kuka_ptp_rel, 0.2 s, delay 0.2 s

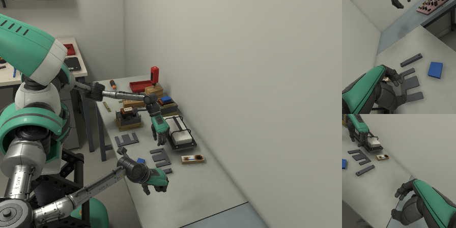R joints 83 98 -83 130 76 -50 20, 410 -317 192, 0 0 -100, 95 30 0, 30, tips 15 25 124, 24 69 126, 6 70 125, -10 40 66, -22 40 59. L joints 47 29 -45 89 68 -70 -32, 517 53 88, 1 0 -100, -34 94 -1, 28, tips 15 -26 125, 24 -69 126, 6 -69 125, -10 -40 66, -21 -39 60. Torso joints 290. Base. Camera 244 -912 1005, 26 76 -59, 96 -26 8

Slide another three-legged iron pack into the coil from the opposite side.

R: PTP_REL {A1 -0.02, A2 -0.04, A3 -0.02, A4 -0.10, A5 0.04, A6 0.03, A7 -0.06}
R: GRIP(29.9)
L: PTP_REL {A1 3.32, A2 -5.16, A3 -1.09, A4 -7.88, A5 1.47, A6 -1.16, A7 -5.39}
L: GRIP(40.4)
